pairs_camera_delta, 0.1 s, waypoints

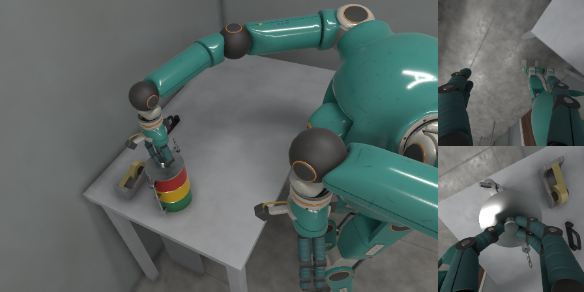R -164 41 964, 7 68 73, -66 -52 55, 16, tips 0 -19 145, 12 15 147, -12 13 146. L 150 172 596, 10 69 72, -4 -72 69, 126, tips 0 75 145, 12 -74 147, -12 -74 147. Base. Camera 903, -10 -69 -72

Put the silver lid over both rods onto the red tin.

R: position x=+0 y=+2 z=+1 grip=+4 thumb thumb_x=+0 thumb_y=-2 thumb_z=+0 index index_x=+0 index_y=+2 index_z=+0 middle middle_x=+0 middle_y=+2 middle_z=+0 | L: position x=+0 y=+0 z=+0 | base forward=+0 left=+0 turn_left=+0.0
